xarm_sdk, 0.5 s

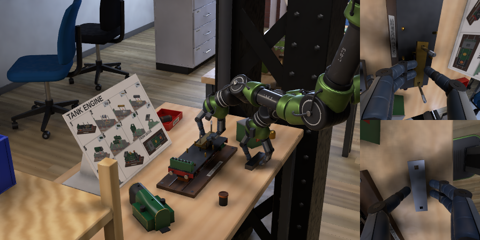R 450 -79 870, -1 0 -100, -99 10 1, 38, tips 0 -28 145, 12 27 146, -12 27 146. L 608 -6 964, 29 -1 -96, 96 1 29, 13, tips 0 16 144, 12 -14 145, -12 -14 145. Base. Camera -82 1416 1756, 44 -79 -42, -88 -48 -2
right.set_servo_cartesian([450.2, -79.4, 870.2, 179.5, 0.0, -95.9])
right.set_gripper_position(254)
right.move_thumb(0.0, -27.9, 145.3)
right.move_index(11.5, 26.8, 146.4)
right.move_middle(-11.5, 26.9, 146.2)
left.set_servo_cartesian([608.4, -5.6, 964.1, 163.0, 0.6, 90.4])
left.set_gripper_position(89)
left.move_thumb(0.0, 16.3, 144.4)
left.move_index(11.5, -14.0, 145.3)
left.move_middle(-11.5, -14.0, 145.0)
base.move(0.0, 0.0, 0.0)

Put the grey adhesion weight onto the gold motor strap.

right.set_servo_cartesian([449.5, -79.5, 870.5, 179.5, 0.0, -95.9])
right.set_gripper_position(251)
right.move_thumb(0.0, -28.0, 145.3)
right.move_index(11.5, 26.9, 146.4)
right.move_middle(-11.5, 26.1, 146.1)
left.set_servo_cartesian([608.4, 78.2, 1010.2, 167.0, 0.6, 104.2])
left.set_gripper_position(616)
left.move_thumb(0.0, 56.9, 145.5)
left.move_index(11.5, -55.8, 146.5)
left.move_middle(-11.5, -55.5, 146.2)
base.move(-0.1, 0.0, 0.0)
